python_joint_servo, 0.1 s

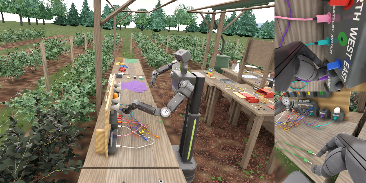R joints 50 115 -79 115 -25 56 147, 277 -372 1020, -36 66 -66, 93 34 -18, 11, tips 13 22 104, 13 56 105, 6 36 63, -8 34 56, -18 33 50. L joints 36 19 -33 78 47 -56 153, 662 77 906, 67 -73 -13, 1 -17 99, 0, tips 13 -33 104, 14 -44 105, 5 -37 55, -8 -35 48, -18 -35 44. Torso joints 760. Base. Camera 649 1737 1739, -7 -93 -35, -100 6 5
right.servo_j([0.872, 2.000, -1.379, 2.004, -0.439, 0.981, 2.567])
right.gripper.move(0.011)
right.move_thumb(0.013, 0.022, 0.104)
right.move_index(0.013, 0.056, 0.105)
right.move_middle(0.006, 0.036, 0.063)
right.move_ring(-0.008, 0.034, 0.056)
right.move_little(-0.018, 0.033, 0.050)
left.servo_j([0.631, 0.330, -0.574, 1.356, 0.816, -0.982, 2.662])
left.gripper.move(0.000)
left.move_thumb(0.013, -0.033, 0.104)
left.move_index(0.014, -0.044, 0.105)
left.move_middle(0.005, -0.037, 0.055)
left.move_ring(-0.008, -0.035, 0.048)
left.move_little(-0.018, -0.035, 0.044)
torso.move(0.760)
base.move(0.000, 0.000, 0.000)

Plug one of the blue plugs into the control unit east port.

right.servo_j([0.873, 2.003, -1.381, 2.006, -0.438, 0.981, 2.565])
right.move_index(0.013, 0.057, 0.105)
right.move_little(-0.017, 0.033, 0.050)
left.servo_j([0.623, 0.340, -0.578, 1.373, 0.816, -0.981, 2.671])
left.gripper.move(0.011)
left.move_thumb(0.013, -0.022, 0.104)
left.move_index(0.013, -0.057, 0.105)
left.move_middle(0.005, -0.036, 0.062)
left.move_ring(-0.009, -0.035, 0.052)
left.move_little(-0.018, -0.034, 0.048)
